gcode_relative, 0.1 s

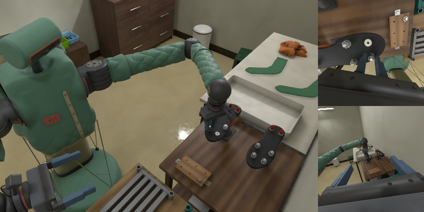R 621 -82 406, 17 98 -7, 98 -17 9, 110. L 634 471 172, 0 0 -100, -30 -95 0, 24. Camera 969 -133 928, -54 48 -70, 66 75 1

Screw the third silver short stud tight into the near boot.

T2 G91 G1 X-0.1 Y-0.5 Z0.2 A0.0 B0.1 C11.5 S23.9
